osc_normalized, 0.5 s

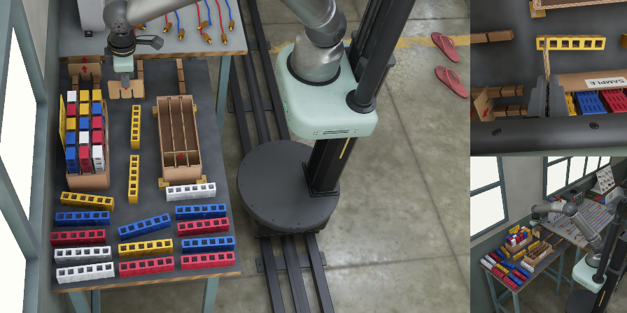R 597 104 977, 1 0 -100, 0 100 0, 2. Base. Camera 560 1130 2093, -16 -56 -81, -98 15 9

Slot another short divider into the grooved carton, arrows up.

[-0.490, 0.498, 0.002, 0.000, 0.000, 0.000, 1.00, 0.000, 0.000, 0.000]
